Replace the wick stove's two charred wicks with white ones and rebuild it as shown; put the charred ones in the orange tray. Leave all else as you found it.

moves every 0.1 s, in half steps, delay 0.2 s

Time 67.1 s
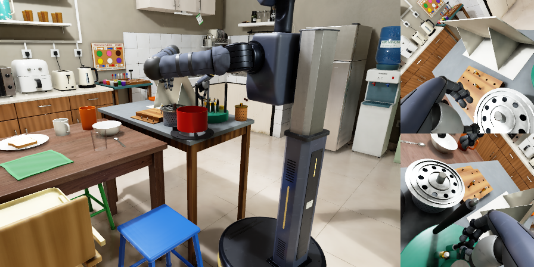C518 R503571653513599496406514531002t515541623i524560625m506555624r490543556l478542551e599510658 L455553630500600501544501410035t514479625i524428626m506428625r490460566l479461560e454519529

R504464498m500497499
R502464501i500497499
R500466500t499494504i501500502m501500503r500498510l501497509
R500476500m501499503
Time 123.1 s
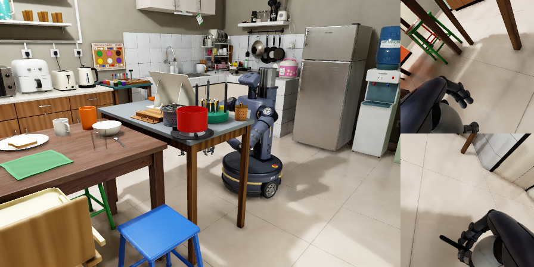C518 R457748855500600501478500598006t514534625i524554626m506555625r489543556l478542551e501646875 L518713773500600500595500530032t515476624i524430625m506430625r490460566l478461559e580676709

R500462500e502462501 L500462500e500462500
R500462500e500462500 L500462500e500462500
R500464500e500462500 L500464500e502462501
R500460500e500460500 L500462500e500460500
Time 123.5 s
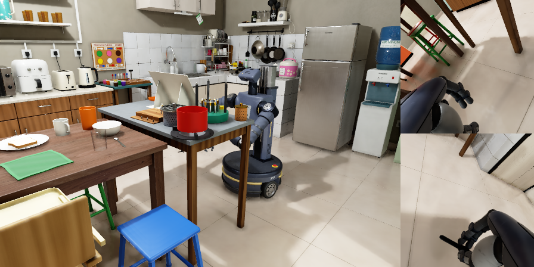C518 R457740855500600500478500598006t514534625i524554626m506555625r489543556l478542551e501637875 L518705773500600500595500530032t515476624i524430625m506430625r490460566l478461559e580667710

R500460500e500460500 L500460500e500460500
R500460500e500460500 L500460500e500460500
R501462498e500460500 L500460500e500460500
R500458500e501458503 L500458500e500460500
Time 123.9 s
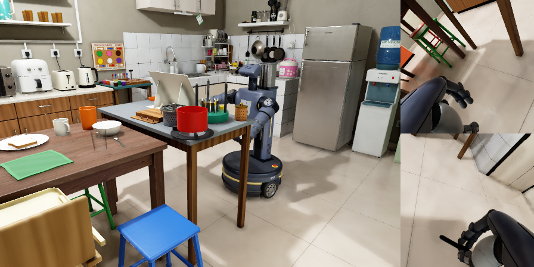C518 R457731855500600501478500598006t514534625i524554626m506555625r489543556l478542551e501629875 L518696773500600500595500530032t515476624i524430625m506430625r490460566l478461559e581658710

R500458500e501460503 L500460500e500460500
R500460500e500460500 L502462501e500462500
R500464500e500462500 L500462500e500462500
R500464500e500462500 L500462500e502462501
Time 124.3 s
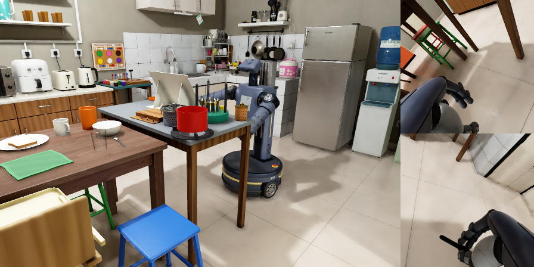C518 R457722855500600500478500598006t514534625i524554626m506555625r489543556l478542551e501620875 L518687773500600500595500530032t515476624i524430625m506430625r490460566l478461559e580650710

R500460500e500460500 L500460500e502460501
R500458500e500458500 L500460500e500458500
R500460500e500458500 L501460498e501458498
R500458500e499458502 L501458498e500458500
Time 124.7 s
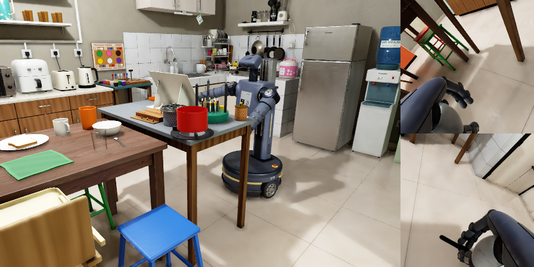C518 R457714855500600500478500598006t514534625i524554626m506555625r489543556l478542551e501611875 L518678773500600500595500530032t515476624i524430625m506430625r490460566l478461559e581641710

R500458500m500495498e501458503 L500458500e500460500
R500458500e501458503 L500458500e500460500
R500460500e502460501 L500460500e500460500
R500460500e500460500 L500462500e500460500
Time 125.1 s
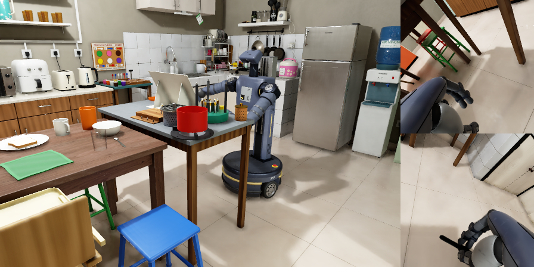C518 R457704855500600500478500598006t514534625i524554626m506556625r489543556l478542551e501602875 L518669773500600500595500530032t515476624i524430625m506430625r490460566l478461559e581632710

R502460501e500460500 L500462500e500460500
R501460498e500458500 L500460500e500460500
R500460500e500460500 L500458500e500460500
R500462500e500462500 L500462500e500462500
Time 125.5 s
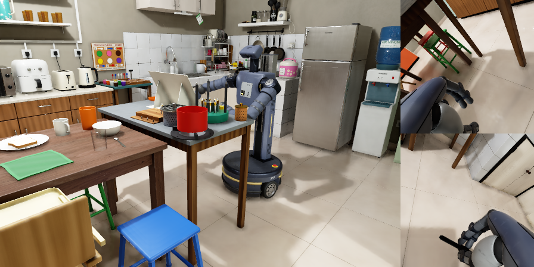C518 R457695855500600501478500598006t514534625i524554626m507556625r489543556l478542551e501593875 L518660773500600500595500530032t515476624i524430625m506430625r490460566l478461559e581623710

R500468500e501464498 L502468501e502464501
R500474500e499468494 L502474501e504466500
R500480500e499476497 L500480500e503474499
R500488500e500486500 L501488498e501486498
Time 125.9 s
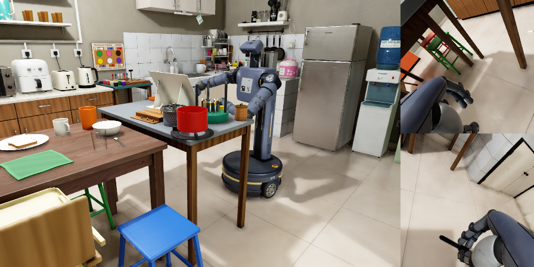C518 R457687855500600500478500598006t514534625i524554626m507556625r489543556l478542551e501585874 L518652773500600500595500530032t515476624i524430625m506430625r490460566l478461559e581614710

R501494498 L501494498e500494500
L500496500
hold
R500498500
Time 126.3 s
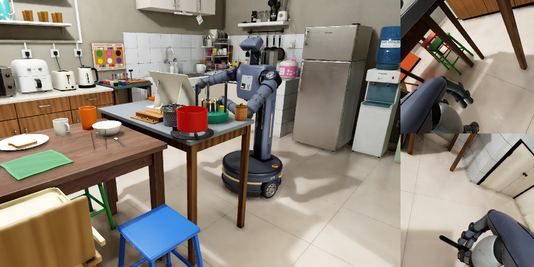C518 R457686855500600501478500598006t514534625i524554626m507556625r489543556l478542551e501583874 L518650773500600500595500530032t515476624i524430625m506430625r490460566l478461559e581612710

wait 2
R500494500 L500494500
R500486500e501488503 L500486500e500488500
R500474500e500476500 L500476500e500474500
R500464500e500464500 L500464500e500464500
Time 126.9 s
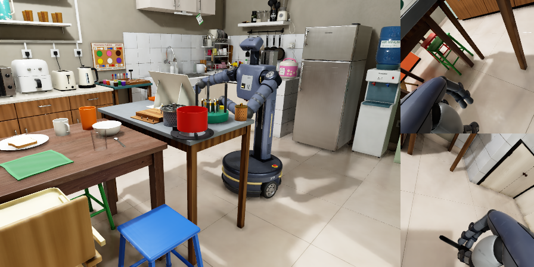C518 R457685855500600501478500598006t514534625i524554626m507556625r489543556l478542551e501582874 L518650773500600500595500530032t515476624i524430625m506430625r490460566l478461559e581611710

R500456500e501458503 L500456500e500460500
R500448500e501452506 L500448500e497456501
R502450501e501452506 L500450500e498456499
R502456501e501456503 L500456500e500458500
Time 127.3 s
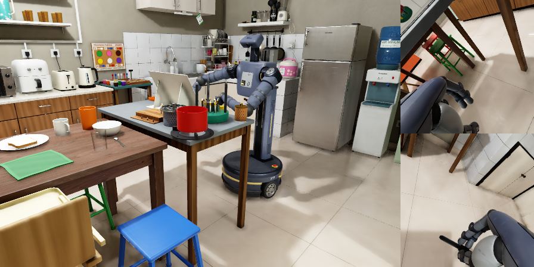C518 R457676855500600500478500598006t514534625i524554626m507556625r489543556l478542551e501573875 L518641773500600500595500530032t515476624i524430625m506430625r490460566l478461559e581603710

R500460500e500460500 L501460498e500460500
R500462500e500462500 L501462498e500462500
R500462500e500462500 L500462500e500462500
R500462500e500462500 L500462500e500460500
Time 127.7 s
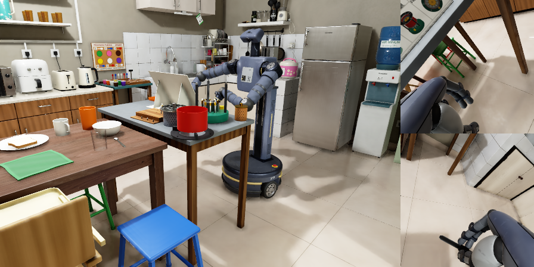C518 R457666855500600501478500598006t514534625i524554626m507556625r489543556l478542551e501564875 L518631773500600500595500530032t515476624i524430625m506430625r490460566l478461559e581594710

R500460500e500460500 L500460500e500460500
R501458498e500458500 L500460500e500460500
R500458500e500458500 L500460500e500460500
R500460500e500460500 L500460500e500460500
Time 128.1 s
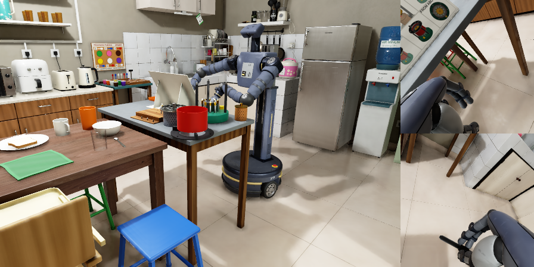C518 R457656855500600500478500598006t514534625i524554626m507556625r489543556l478542551e501555875 L518621773500600500595500530032t515476624i524430625m506430625r490460566l478461559e581585710

R500462500e500462500 L500460500e500460500
R500460500e500460500 L500460500e500460500
R500460500e500460500 L503462499e500460500
R501460498e500460500 L503462499e500460500
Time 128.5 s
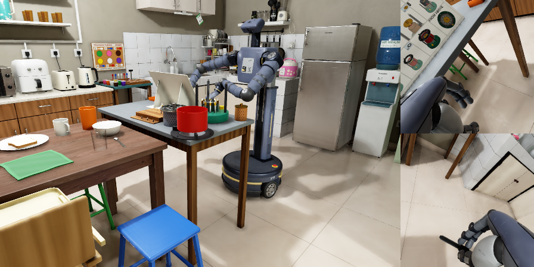C518 R457649855500600500478500598006t514534625i524554626m507556625r489543556l478542551e501546875 L518613773500600500595500530032t515476624i524430625m506430625r490460566l478461559e580576710

R501462498e500462500 L500460500e500462500
R500468500e499464497 L500466500e502464501
R500478500e499472494 L500478500e504468500
R500488500e500484496 L500490500e503482499
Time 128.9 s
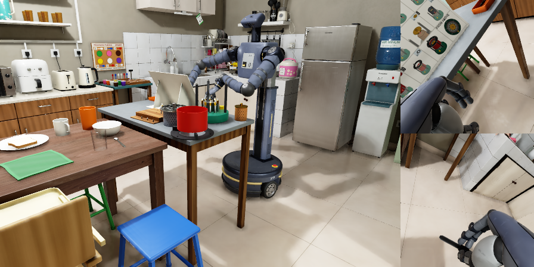C518 R457640855500600500478500598006t514534625i524554626m507556625r489543556l478542551e501537875 L518605773499600500595501530032t515476624i524430625m506430625r490460566l478461559e581567710

hold
hold
hold
hold
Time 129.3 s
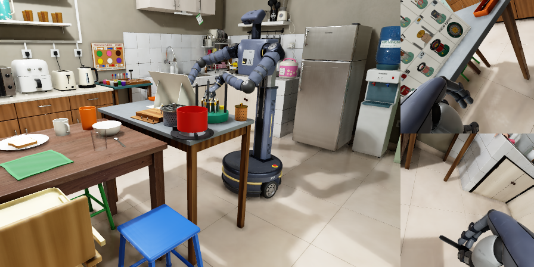C518 R457638855500600501478500598006t514534625i524554626m507556625r489543556l478542551e501536874 L518603773500600500595500530032t515476624i524430625m506430625r490460566l478461559e581565710

R494486491499494502500 L500480500t500504500i500496500m500496500
R484474480499488502500 L500458500
R475460472499482502500 L500436500
R470450464499476502500 L500416500
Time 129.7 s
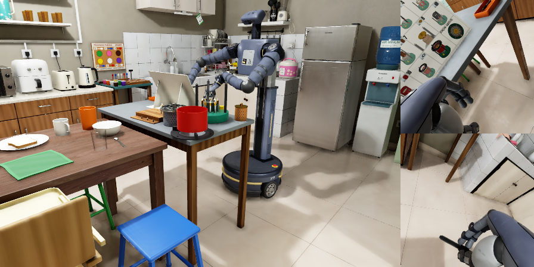C518 R455634852500600500472500596006t514534625i524554626m507556625r489543556l478542551e501534874 L518597773500600500595500530038t514480624i524426625m506426625r490460566l478461559e580564710

R470446462501474503500 L501402498e466464502
R468446461501472503500 L500396496e461452499
R468446461499472502500 L501396487e457430482
R468444461499474502500 L503398476e458404461
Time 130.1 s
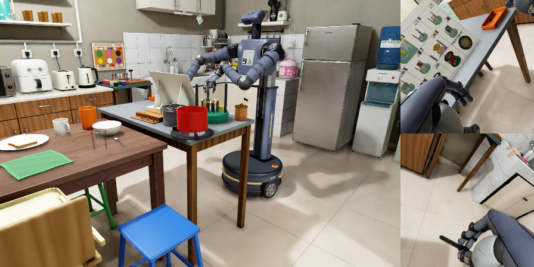C518 R448624845498600500455499590006t514534625i524554626m507556625r489543556l478542551e499529875 L518578772499600500595501531039t514480624i524426625m506426625r490460566l478461559e573556710

R467444460499474502500 L505402458e472390444
R467444460499474502500 L508408443e492388431
R469446459499474502500 L509422430e516388420
R469446459499474502500 L511432419e538392415
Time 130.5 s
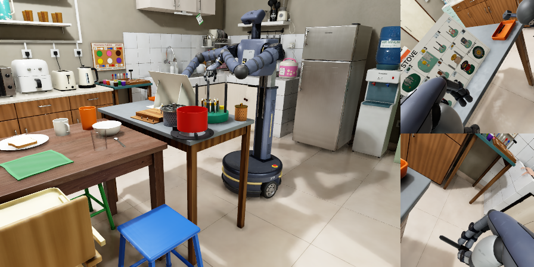C518 R441612836497600498438500579006t514534625i524554626m507556625r489543556l478542551e498525875 L519557764499600500595501530039t514480624i524426625m506426625r490460566l478461559e567534698

R468448458499472502500 L513444409e559404415
R465450458499472502500 L514456404e574442421
R465454458500472504500 L515462403e577474435
R464460456500472504500 L514468400e583486441
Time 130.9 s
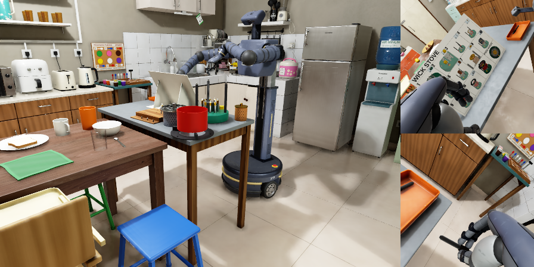C518 R434600827497600497423499564006t514534625i524554626m507556625r489543556l478542551e497521873 L522544744499600500595501530039t514480624i524426625m506426625r490460566l478461559e579514680

R463472455499470502500 L514470397e582494450
R462480452499468502500 L513468399e579494458
R461492454498468503500 L514468400e580494464
R459494452498468503500 L514466400e579490470
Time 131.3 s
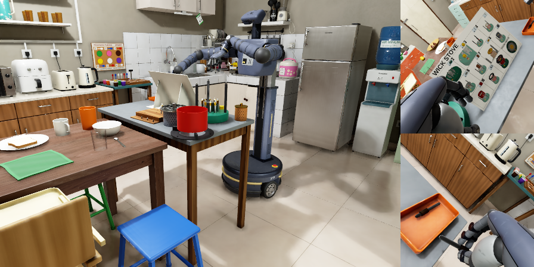C518 R425594816496600496410498544006t514534625i524554626m507556625r489543556l478542551e495519869 L525537722500600500595500530039t514480624i524426625m506426625r490460566l478461559e597512669

R463498455499470502500 L514470400e572494477
R466498457498472503500 L514470400e560506484
R472498466498476503500 L512472408e550502489
R479498477499484502500 L509474423
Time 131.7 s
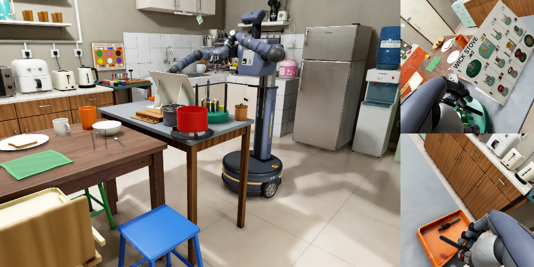C518 R417593806495600494403497522006t514534625i524554626m507556625r489543556l478542551e493520863 L528530700500600500595500530039t514480624i524426625m506426625r490460566l478461559e613511663

R489498488499492502500 L507480445500502500500
L507488464
L504494483
L500498496
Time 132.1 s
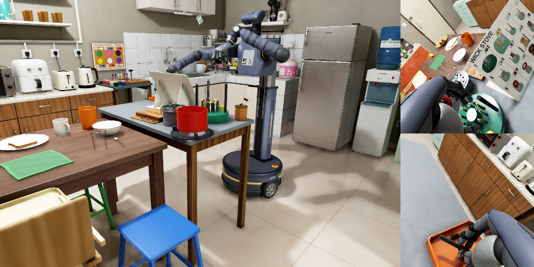C518 R414593803495600493401496515006t514534625i524554626m507556625r489543556l478542551e492520860 L530525686500600501596500529039t514480624i524426625m506426625r490460566l478461559e620511662

hold
hold
R502510501
R502522501503502499500
R502528501
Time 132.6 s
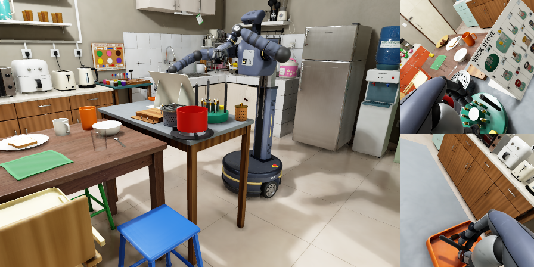C518 R414594803495600493401496515006t514534625i524554626m507556625r489543556l478542551e492520860 L530525686500600500596500529039t514480624i524426625m506426625r490460566l478461559e620511662

R500526500
R499522502
R502522501
R503520499
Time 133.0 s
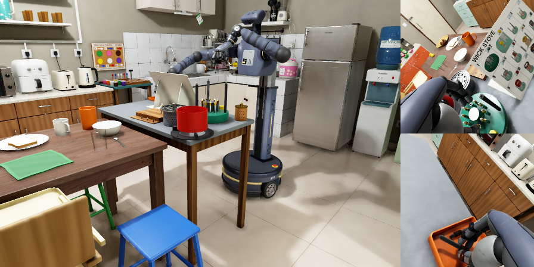C518 R414599803495600494401496516006t514534625i524554626m507556625r489543556l478542551e492523858 L530525686500600500596500529039t514480624i524426625m506426625r490460566l478461559e620511662

R500516500
R500510500
hold
hold
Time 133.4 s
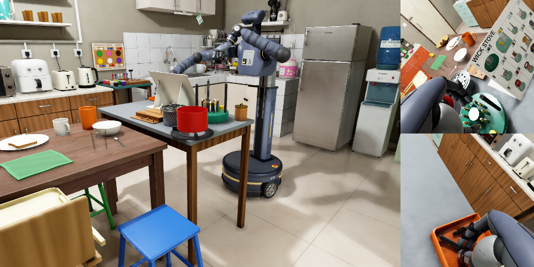C518 R414603803495600494401496516006t514534625i524554626m507556625r489543556l478542551e492525857 L530525686500600500596500529039t514480624i524426625m506426625r490460566l478461559e620511662

hold
hold
hold
R500498500
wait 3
Rt501507498i499496498m500497498
Rt500501500i500499500m500499500
Rt500498500i500502500m500502500
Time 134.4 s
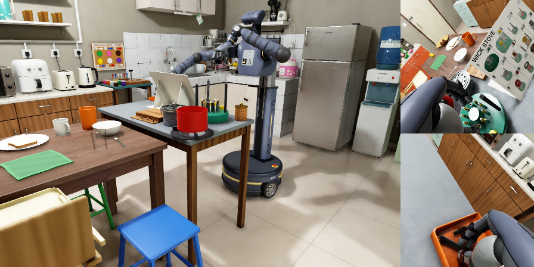C518 R414603803495600494401496515006t514534625i524554626m507556625r489543556l478542551e492524857 L530525686500600500596500529039t514480624i524426625m506426625r490460566l478461559e620511662

Rt500498500i500503500m500503500
Rt500497500i500504500m500504500
Rt500495500i500509500m500506500r500499502l500499501
Rt501498499r501497503l501498505
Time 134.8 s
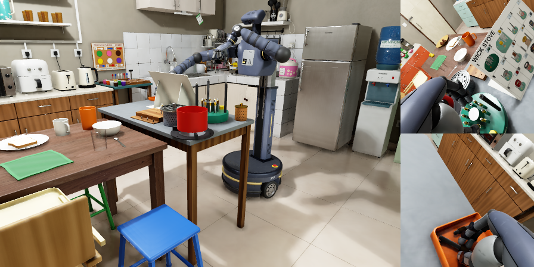C518 R414603803495600494401496516011t514531625i524556626m507558625r489543556l478542551e492524857 L530525686500600500596500529039t514480624i524426625m506426625r490460566l478461559e620511662

Rt501500499i499505499r500498506l500499503
Rt501502499r500499504l501498505
Rr500500503l500500503
R500498500t500501500r500500502
